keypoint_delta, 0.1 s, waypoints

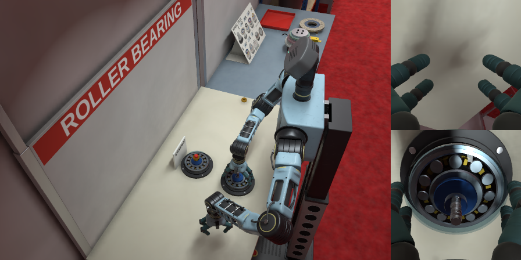R 140 1451 1044, 0 100 0, 91 0 -40, 112, tips 18 -71 129, 19 71 129, -19 71 128, -19 -71 129. L 16 1416 738, 0 100 0, 99 0 12, 59, tips 19 38 120, 19 -38 120, -19 -38 120, -19 38 120. Base. Camera 1499, -4 72 69, 100 5 0

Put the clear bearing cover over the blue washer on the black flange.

R500480501500501498500499498t500491494i500508494m500508495r500492495 L499501499505499501497499500t500500500i500500500m500501500r500500500 B499500500
